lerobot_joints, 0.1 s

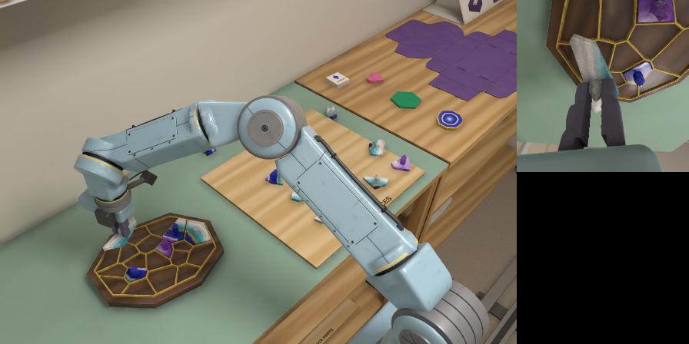R joints 0 55 42 73 -59 78 -89, 646 222 103, 1 0 -100, -93 -36 -1, 12. Torso joints 496. Base. Camera -28 478 884, 53 -51 -68, -70 -72 0
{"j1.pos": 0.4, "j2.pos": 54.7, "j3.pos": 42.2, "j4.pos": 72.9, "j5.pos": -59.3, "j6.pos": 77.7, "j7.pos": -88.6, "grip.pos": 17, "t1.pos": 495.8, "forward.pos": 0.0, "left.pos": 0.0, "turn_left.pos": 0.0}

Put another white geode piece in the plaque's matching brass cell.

{"j1.pos": -2.6, "j2.pos": 58.3, "j3.pos": 42.5, "j4.pos": 66.2, "j5.pos": -61.1, "j6.pos": 80.6, "j7.pos": -100.6, "grip.pos": 10, "t1.pos": 495.9, "forward.pos": 0.0, "left.pos": 0.0, "turn_left.pos": 0.0}
